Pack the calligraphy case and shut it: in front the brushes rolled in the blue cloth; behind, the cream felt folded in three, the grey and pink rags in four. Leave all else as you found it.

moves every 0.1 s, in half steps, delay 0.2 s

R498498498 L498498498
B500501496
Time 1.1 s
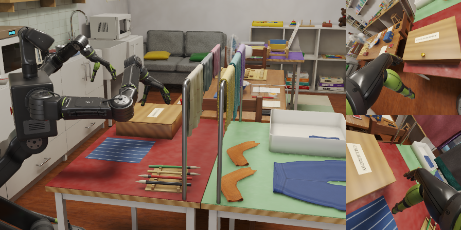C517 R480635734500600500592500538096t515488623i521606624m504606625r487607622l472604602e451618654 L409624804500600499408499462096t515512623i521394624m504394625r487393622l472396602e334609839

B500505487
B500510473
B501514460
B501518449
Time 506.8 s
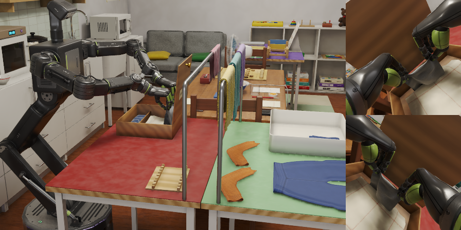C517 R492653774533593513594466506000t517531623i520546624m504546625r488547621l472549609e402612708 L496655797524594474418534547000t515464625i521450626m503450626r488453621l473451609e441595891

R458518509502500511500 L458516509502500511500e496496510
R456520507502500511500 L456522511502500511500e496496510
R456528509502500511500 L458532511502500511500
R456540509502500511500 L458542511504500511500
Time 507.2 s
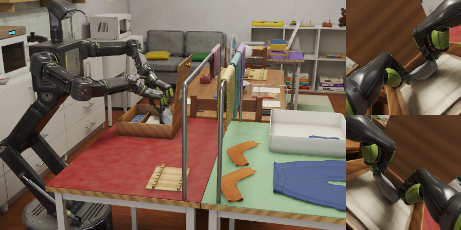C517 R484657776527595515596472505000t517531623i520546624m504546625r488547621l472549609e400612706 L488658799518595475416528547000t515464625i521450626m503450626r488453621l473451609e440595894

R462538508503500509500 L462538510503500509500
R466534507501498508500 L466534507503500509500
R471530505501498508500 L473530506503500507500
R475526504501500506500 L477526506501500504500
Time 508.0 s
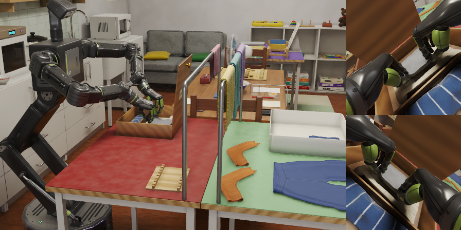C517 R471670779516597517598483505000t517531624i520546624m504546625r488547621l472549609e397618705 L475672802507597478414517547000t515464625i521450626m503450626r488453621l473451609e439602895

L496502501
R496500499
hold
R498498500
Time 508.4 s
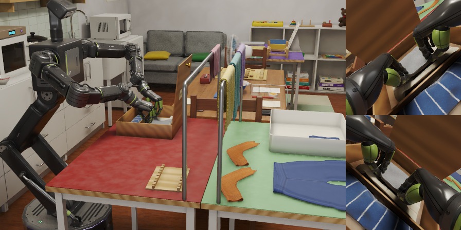C517 R470672779515597518599484505000t517531624i520546624m504546625r488547621l472549609e397619705 L474673802505597478413516547000t515464625i521450626m503450626r488453621l473451609e439602896

hold
R500494498 L502494500
R502492498 L504492501500500498500
R509486497498500498500 L509486497501500496500
R513480496499500496500 L513480496501500494500
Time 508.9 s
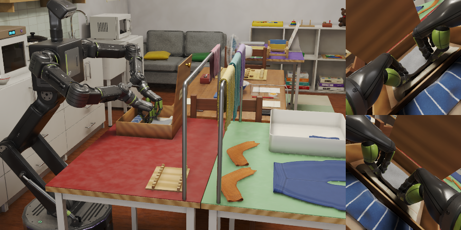C517 R470671779515597517599484505000t517531624i520546624m504546625r488547621l472549609e397618705 L474673802505597478413516547000t515464625i521450626m503450626r488453621l473451609e439602896

R519474493499500496500 L519474495e505480493
R524470492499500496500 L525470494499500494500e506480491
R532464491497500493500 L532464493499500492500e506478491
R538460490498500489500 L536460492498500489500
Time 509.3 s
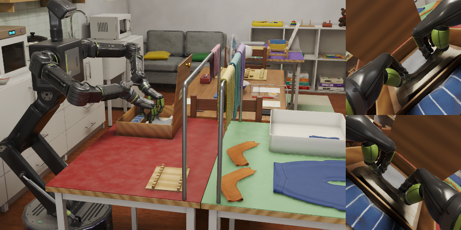C517 R475667778518597516598481505000t517531624i520546624m504546625r488547621l472549609e398616705 L479668801510597478414519547000t515464625i521450626m503450626r488453621l473451609e440599894

R542454489498500488500 L540456490498500488500
R547450487496500487500 L546450489496500487500
R548450490496500487500 L548448490496500487500
R546450489498500488500 L548448490498500488500
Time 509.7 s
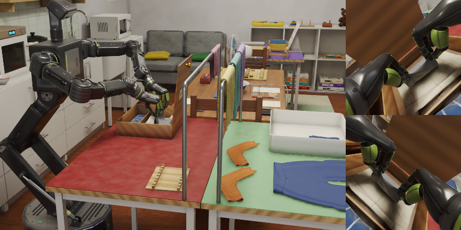C517 R483659776525596515596474505000t517531624i520546624m504546625r488547621l472549609e401612706 L487660799516596477416526547000t515464625i521450626m503450626r488453621l473451609e441595892

R540450490498500488500 L538450490498500489500e504478488
R530452491498500489500 L528452492498500489500e504478488
R519454495497500491500 L519456495497500491500
R513460496499500494500 L512460498499500494500
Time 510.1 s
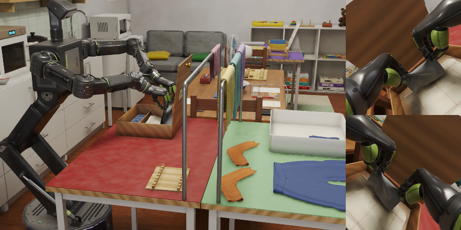C517 R493649774533594513594466506000t517531624i520546624m504546625r488547621l472549609e403608708 L497650797524594474418534547000t515464625i521450626m503450626r488453621l473451609e442591890

R509466497499500494500 L508466499499500494500
R505470497 L504470499
R500480498499500496500 L500478500499500496500
R498486500 L498484500
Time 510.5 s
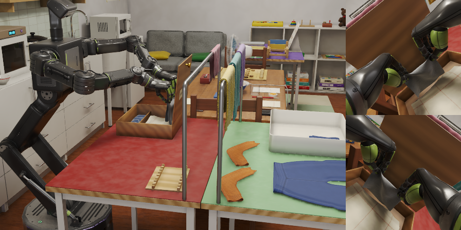C517 R497640773537592512592462506000t517531624i520546624m504546625r488547621l472549609e404604708 L501642796529592473420538546000t515464625i521450626m503450626r488453621l473451609e441588890

R498490500
R498494500
hold
hold
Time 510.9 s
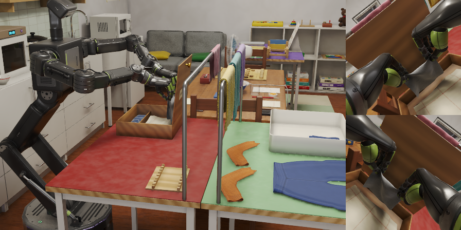C517 R497639773538592511592461506000t517531624i520546624m504546625r488547621l472549609e404604708 L501640796530592473420539546000t515464625i521450626m503450626r488453621l473451609e441588891

hold
hold
hold
R492498501500500502500 L491496503502500502500
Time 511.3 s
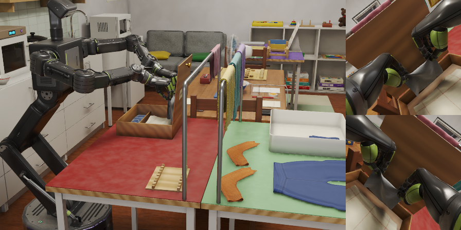C517 R497639773538592511592461506000t517531624i520546624m504546625r488547621l472549609e404604708 L501640796530592473420539546000t515464625i521450626m503450626r488453621l473451609e441588891

R483498503501498504500 L485496506501500504500
R475498504501498506500 L479498507501500506500
R473498506501500506500 L472502508503500509500
R473500506503500509500 L474502508503500509500e498486502
